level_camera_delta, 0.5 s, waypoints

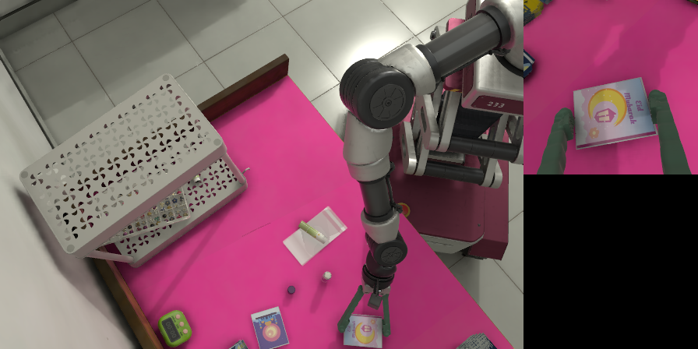R 243 1168 41, -7 77 -63, -100 -1 9, 90. Camera 1632, 0 94 35, 100 0 0

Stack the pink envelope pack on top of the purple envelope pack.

R374496498500571501496
